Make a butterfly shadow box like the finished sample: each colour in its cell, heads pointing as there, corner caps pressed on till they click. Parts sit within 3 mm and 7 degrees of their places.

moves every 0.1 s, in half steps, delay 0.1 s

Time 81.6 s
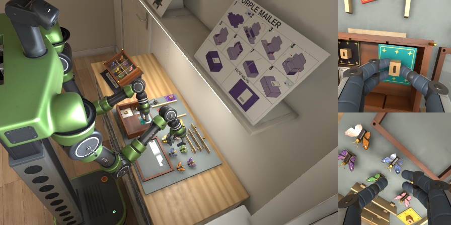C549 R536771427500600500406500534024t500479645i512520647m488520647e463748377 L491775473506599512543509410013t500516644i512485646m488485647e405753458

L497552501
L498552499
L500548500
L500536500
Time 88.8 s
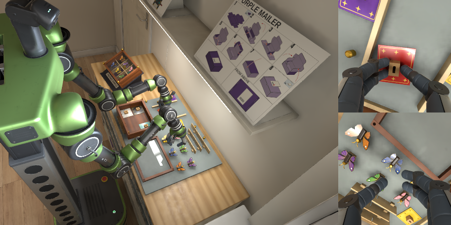C549 R536771427500600500406500534024t500479645i512520647m488520647e463748377 L522789508502599513567509426017t500518646i512483647m488483647e433743474

Lt500499499i500502499m500502499
Lt500495498i500505498m500505498
Lt500492497i500509497m500509497
Lt500489496i500510497m500510497
hold
L499494497i500509497m500509497
L499488497
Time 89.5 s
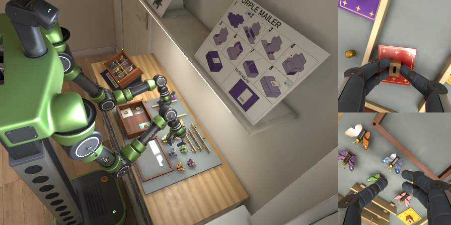C549 R536771427500600500406500534024t500479645i512520647m488520647e463748377 L522789508502599513567509426013t500516645i512485647m488485647e432743474

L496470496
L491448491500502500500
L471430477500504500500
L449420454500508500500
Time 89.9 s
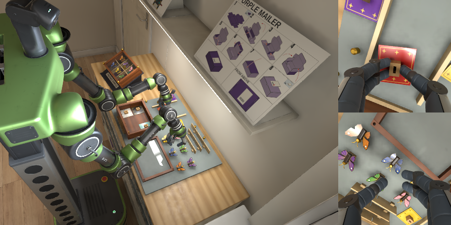C549 R536771427500600500406500534024t500479645i512520647m488520647e463748377 L521784507502599513567509426013t500516645i512485647m488485647e432743474

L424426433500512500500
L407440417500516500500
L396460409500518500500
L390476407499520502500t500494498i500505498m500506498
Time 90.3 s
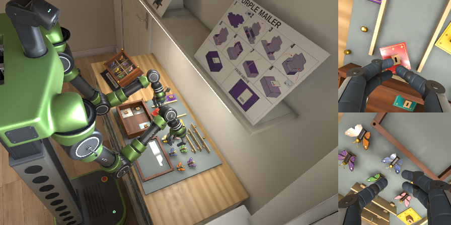C549 R536771427500600500406500534024t500479645i512520647m488520647e463748377 L509773497504599513562508422000t500508642i512492645m488492645e425747469

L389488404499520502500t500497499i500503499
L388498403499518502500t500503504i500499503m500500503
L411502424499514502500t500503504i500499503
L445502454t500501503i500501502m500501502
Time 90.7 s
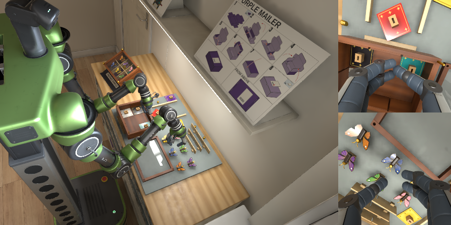C549 R536771427500600500406500534024t500479645i512520647m488520647e463748377 L491771481505599513553508415000t500507644i512493646m488494646e409752460

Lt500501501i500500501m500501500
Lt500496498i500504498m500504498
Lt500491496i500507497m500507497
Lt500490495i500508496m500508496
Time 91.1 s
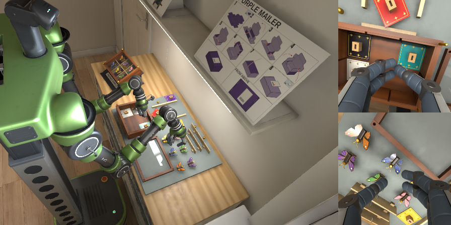C549 R536771427500600500406500534024t500479645i512520647m488520647e463748377 L486771477505599513550508414000t500506645i512495646m488496646e403753457

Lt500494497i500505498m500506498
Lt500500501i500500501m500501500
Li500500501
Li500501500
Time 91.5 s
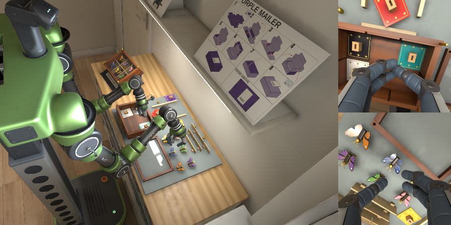C549 R536771427500600500406500534024t500479645i512520647m488520647e463748377 L486771477505599512550508414000t500505645i512496646m488497646e403753457

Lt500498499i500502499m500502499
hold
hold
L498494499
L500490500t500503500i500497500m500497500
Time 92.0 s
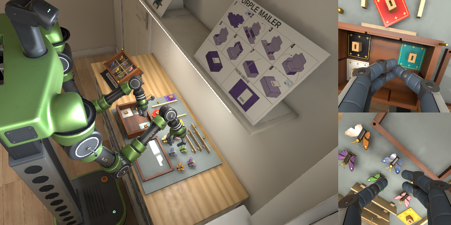C549 R536771427500600500406500534024t500479645i512520647m488520647e463748377 L486771477505599512551508414000t500505645i512496646m488496646e403753458

L511486510500492500500t500512501i500488501m500488501
L527488522501484503500t500516501i500487500m500483501
L546500541500472504500t500514500i500485500m500485500
L561514553499464506500t500508500
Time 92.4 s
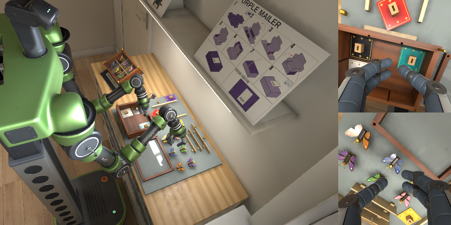C549 R536771427500600500406500534024t500479645i512520647m488520647e463748377 L489769479503599513555509417016t500518646i512486646m488484647e405753458

L568524561499458506500
L571530563501456507500m500498500
L570534565502456505500
L568536561500458504500
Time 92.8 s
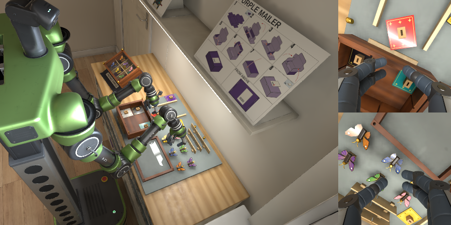C549 R537771427500600500406500534024t500479645i512520647m488520647e463748377 L500773490495599512573511432028t500523645i512478646m488478646e415750463

L557532551498464504500
L543526539499474502500
L526516524500484500500
hold
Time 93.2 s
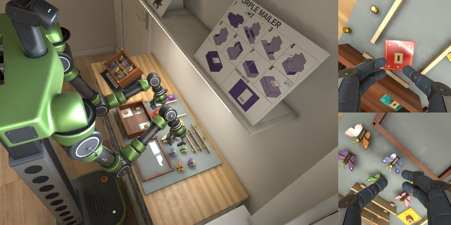C549 R536771427500600500406500534024t500479645i512520647m488520647e463748377 L510779498491599510584513448028t500523645i512478646m488478646e424747468

hold
hold
hold
L500514496502500501500
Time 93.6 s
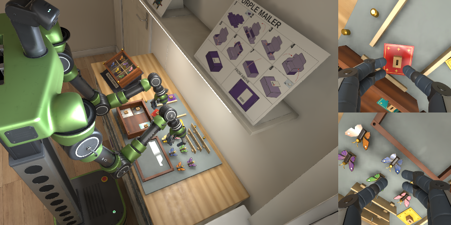C549 R536771427500600500406500534024t500479645i512520647m488520647e463748377 L511780499491599510585513450028t500523645i512478646m488478646e425747468

L500528496502498501500
L498536495
L497534496
L499530497
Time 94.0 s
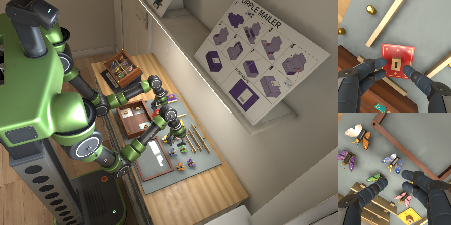C549 R536771427500600500406500534024t500479645i512520647m488520647e463748377 L511784499490599510586514450028t500523645i512478646m488478646e425747468

L499528497
hold
L498508499
L498502499
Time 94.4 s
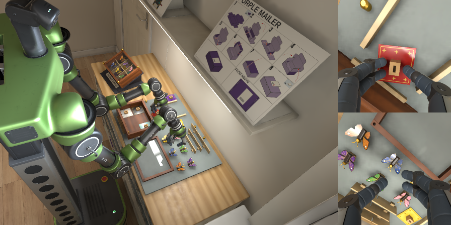C549 R536771427500600500406500534024t500479645i512520647m488520647e463748377 L511788498490599510586514450028t500523645i512478646m488478646e424747467

hold
hold
hold
hold
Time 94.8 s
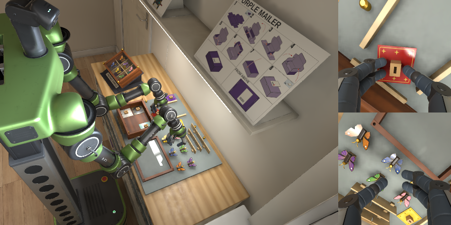C549 R536771427500600500406500534024t500479645i512520647m488520647e463748377 L511789498490599510586514450028t500523645i512478646m488478646e423748467

Lt500495500i500504500m500504500
hold
Lt500495500i500504500m500504500
Lt500495500i500504500m500504500
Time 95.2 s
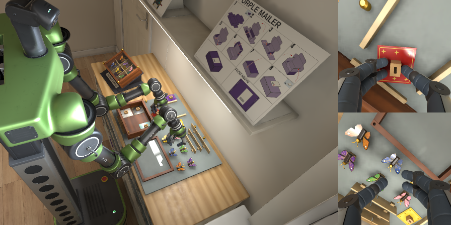C549 R536771427500600500406500534024t500479645i512520647m488520647e463748377 L511789498490599510586514450021t500519645i512481646m488481646e423748467

Lt500495500i500504500m500504500
Lt500495500i500504500m500504500
Lt500498499i500501500m500501500
Lt500494497i500504498m500504498
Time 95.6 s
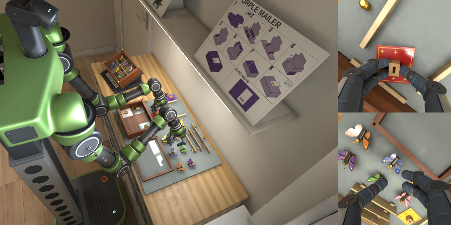C549 R536771427500600500406500534024t500479645i512520647m488520647e463748377 L511788498490599510586514450015t500516646i512483647m488484647e423748467

Lt500491495i500507497m500507497
Lt500490496i500508497m500508497
L498494499
L498486499
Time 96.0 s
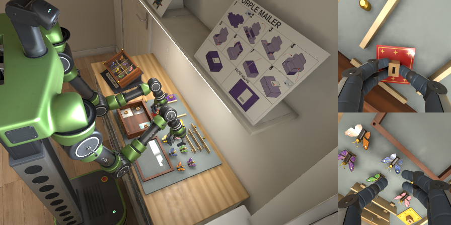C549 R536771427500600500406500534024t500479645i512520647m488520647e463748377 L511789499490599510586514450014t500514645i512484646m488484646e423748467

L498468499
L500446500
L496428496500502500500
L491420491500504500500
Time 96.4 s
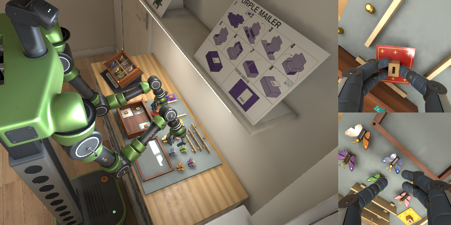C549 R536771427500600500406500534024t500479645i512520647m488520647e463748377 L511783499490599510586514450014t500514645i512484646m488484646e424747467

L472424475501512498500
L446434452502524496500
L419452430502536496500
L404468416502544496500
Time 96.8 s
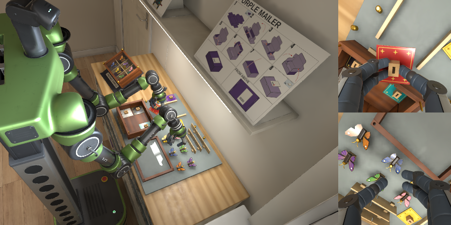C549 R537771427500600500406500534024t500479645i512520647m488520647e463748377 L506771494493599512581513443014t500514645i512484646m488484646e424748467

L396484409500546496500
L394496408500548496500
L394508408500548496500
L393518410500548496500
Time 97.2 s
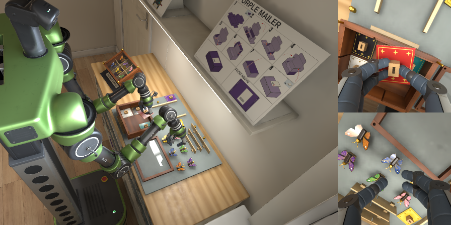C549 R536771427500600500406500534024t500479645i512520647m488520647e463748377 L489768479500599514564511424014t500514645i512484646m488484646e409752460

L406526419500542496500
L426532438499532497500
L453530460499520497500
L477520479498510499500
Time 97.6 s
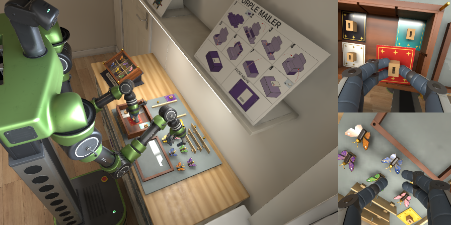C549 R536771427500600500406500534024t500479645i512520647m488520647e463748377 L474772467505599514545510411014t500514645i512484646m488484646e390753453

hold
hold
L498500499
hold
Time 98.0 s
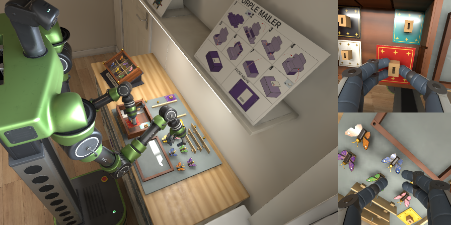C549 R537771427500600500406500534024t500479645i512520647m488520647e463748377 L473774465506599513542509410014t500514645i512484646m488484646e386753452

hold
hold
L498500499
hold
L497500501
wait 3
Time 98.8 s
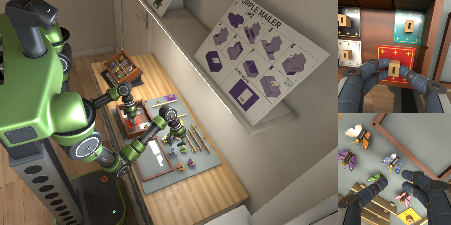C549 R536771427500600500406500534024t500479645i512520647m488520647e463748377 L473774465506599513543509410014t500514645i512484646m488484646e386753452

L502506496496504504500
L504514497492506507500
L504532497492506507500
L501548498
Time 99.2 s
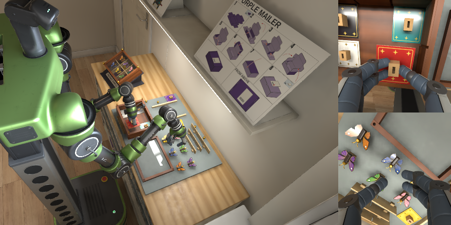C549 R536771427500600500406500534024t500479645i512520647m488520647e463748377 L473776465504599510540508409014t500514645i512484646m488484646e387753452

L498558499
L496558498
L496544498
L495532497
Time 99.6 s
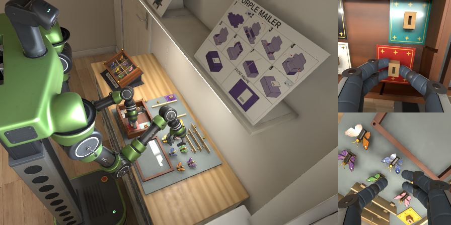C549 R536771427500600500406500534024t500479645i512520647m488520647e463748377 L473785465502600509539507408014t500514645i512484646m488484646e386753451

hold
hold
hold
Lt500494498i500506498m500507498
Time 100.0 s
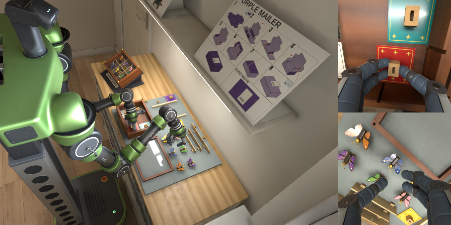C549 R536771427500600500406500534024t500479645i512520647m488520647e463748377 L472788465503600509539507408013t500514645i512483646m488484646e384753451

Lt500498499i500502499m500502499
Lt500501500i500499500m500499500
Lt500502500i500498500m500498500
Lt500503500i500497500m500497500
hold
Li500499500m500499500
Lt500502500
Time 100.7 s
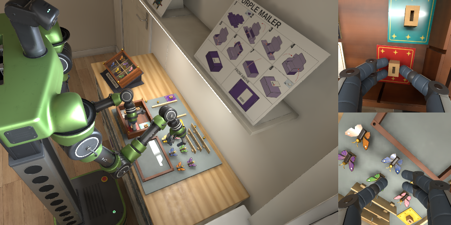C549 R536771427500600500406500534024t500479645i512520647m488520647e463748377 L472788465503600509539507408019t500517644i512480646m488481646e384753451

L498500499498500499500t500502500i500501500
L498496499486500493500
L498494499471502486500t500502501
L498492499459502479500t500502501
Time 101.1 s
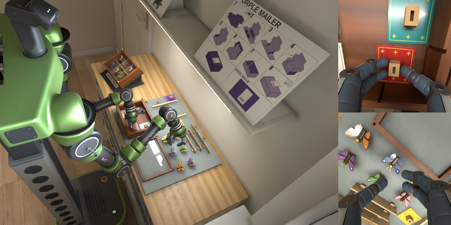C549 R536771427500600500406500534024t500479645i512520647m488520647e463748377 L473788465505600505539502408021t500519644i512481646m488480646e384753451

L499492497454504479500i500499500
L500492496453504478500t500501500
L502492492454504479500t500501500
L504494488468502484500m500499500
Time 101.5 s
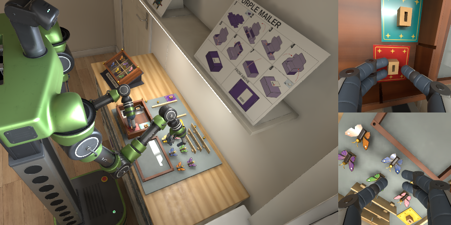C549 R536771427500600500406500534024t500479645i512520647m488520647e463748377 L473787464516596478536474411023t500520645i512480646m488480646e384753448

L505496487
L503498486495500497500
L502500487
hold
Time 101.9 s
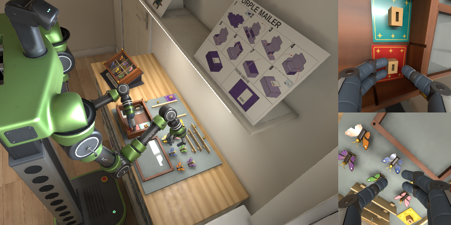C549 R536771427500600500406500534024t500479645i512520647m488520647e463748377 L474786461521592468534462414024t500521645i512480646m488480647e384753448

hold
hold
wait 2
L501498498
hold
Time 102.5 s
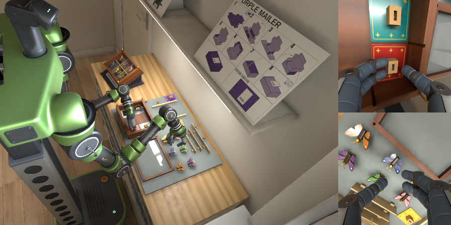C549 R536771427500600500406500534024t500479645i512520647m488520647e463748377 L474786461521592468534462414024t500521645i512480646m488480647e384753448

hold
hold
L496484503t500503500i500498500m500498500
L496468507
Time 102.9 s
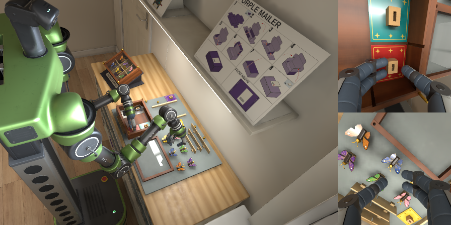C549 R536771427500600500406500534024t500479645i512520647m488520647e463748377 L474786461521592468534462414024t500521645i512480646m488479647e384753448

L502452514
L514444525504500500500
L536446549509498500500
L556452575514498503500
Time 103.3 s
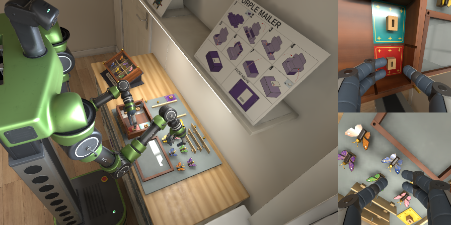C549 R536771427500600500406500534024t500479645i512520647m488520647e463748377 L475779464521593469534463413029t500524645i512478646m488478647e386753449

L571466594516496504500
L578476602519496503500
L580486603519496503500
L579492605521496504500
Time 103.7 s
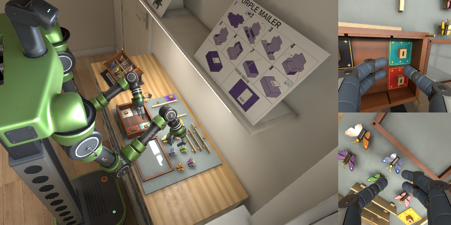C549 R537771427500600500406500534024t500479645i512520647m488520647e463748377 L487773480520595478536472411029t500524645i512478646m488478647e401753459

L581496606521496504500
L581500606521496502500
L581504606521496502500
L581506606521496502500
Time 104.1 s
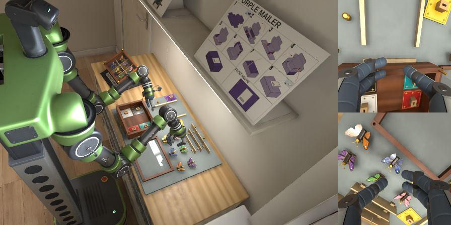C549 R536771427500600500406500534024t500479645i512520647m488520647e463748377 L501773498518598489539483409029t500524645i512478646m488478647e416749470

L581508606521496504500
L579510605519496503500
L580512603519496503500
L580514603521496504500
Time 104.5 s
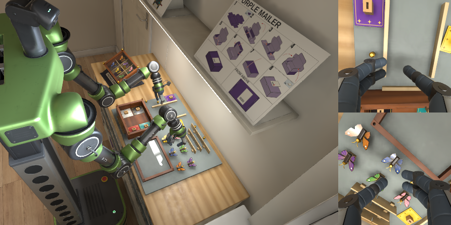C549 R536771427500600500406500534024t500479645i512520647m488520647e463748377 L515775516516599500541494409029t500524645i512478646m488478647e429742481

L580516603521496504500
L576518599521496504500
L561520582517496502500
L547518562513498500500
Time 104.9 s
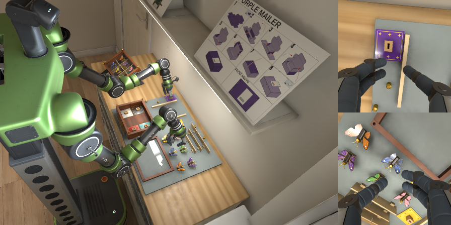C549 R536771427500600500406500534024t500479645i512520647m488520647e463748377 L528778534513598511543504410029t500524645i512478646m488478647e443731491

L527512536
hold
L501500503503500499500
hold
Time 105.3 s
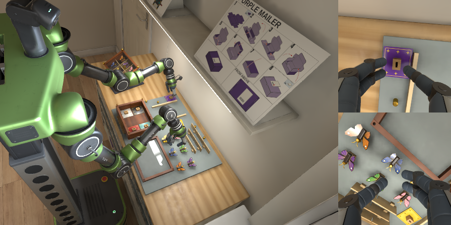C549 R536771427500600500406500534024t500479645i512520647m488520647e463748377 L533781541513598515544508410029t500524645i512478646m488478647e449723495

hold
hold
L499498497
hold
L500496496
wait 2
